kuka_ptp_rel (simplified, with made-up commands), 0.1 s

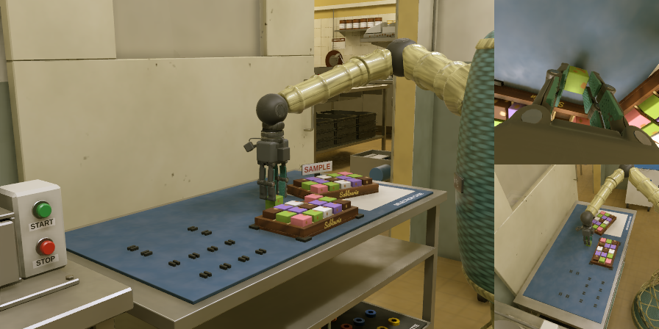R joints 137 72 33 120 -84 -74 73, 589 -437 57, 0 0 -100, -54 -84 0, 36. Torso joints 579. Camera 443 1023 427, 14 -97 -19, -99 -14 -2

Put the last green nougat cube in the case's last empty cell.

PTP_REL {A1 -0.04, A2 -0.06, A3 0.00, A4 -0.01, A5 -0.02, A6 0.06, A7 0.03}
GRIP(33.5)
